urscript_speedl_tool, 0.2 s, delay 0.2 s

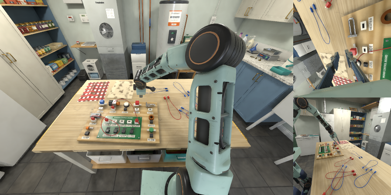R -46 516 603, -6 85 52, 2 52 -85, 26. Base. Camera 678, 0 68 74, 100 0 0

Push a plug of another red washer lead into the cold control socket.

speedl(in_tool([0.159, -0.091, 0.023, 0.05, -0.10, 1.01]), a=5)
rq_move(207)
set_base([0.000, 0.000, 0.00])
